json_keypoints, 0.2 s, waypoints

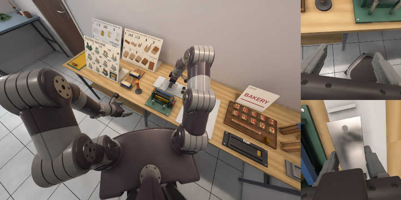R 530 -271 78, 11 8 -99, 78 -63 4, 56. L 326 110 131, 36 -50 -79, -80 -60 1, 94. Base. Camera 9 -11 748, 50 -7 -86, -15 -99 0
{"right": {"points": [516.4, -280.8, 196.6, 500.8, -247.2, 76.4, 559.5, -294.7, 79.2]}, "left": {"points": [282.7, 169.4, 225.4, 280.5, 75.7, 131.2, 371.7, 144.1, 130.0]}, "base": [0.0, 0.0, 0.000]}

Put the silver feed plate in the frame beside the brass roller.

{"right": {"points": [482.1, -260.9, 239.0, 480.1, -230.5, 117.7, 534.3, -274.8, 126.2]}, "left": {"points": [282.2, 169.6, 225.4, 280.3, 75.9, 131.3, 371.4, 144.4, 130.3]}, "base": [0.0, 0.1, 0.001]}
